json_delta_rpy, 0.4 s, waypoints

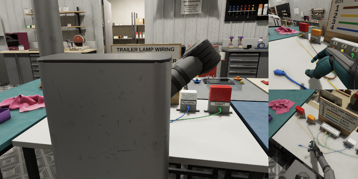R 391 159 69, -17 61 -77, 95 30 2, 16, tips 13 19 104, 13 60 105, 5 36 62. Base. Camera -454 -106 463, 94 19 -29, 19 -98 -3

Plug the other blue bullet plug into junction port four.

{"arm": {"position": {"x": -54.5, "y": 75.1, "z": -38.3}, "rotation": {"roll": 0.1, "pitch": 1.2, "yaw": 10.7}, "grip": 0.21, "thumb": {"thumb_x": 0.1, "thumb_y": 0.3, "thumb_z": 0.0}, "index": {"index_x": -0.1, "index_y": 0.2, "index_z": 0.0}, "middle": {"middle_x": 0.0, "middle_y": 0.1, "middle_z": 0.2}}, "base": {"forward": 0.0, "left": -0.2, "turn_left": 0.0}}
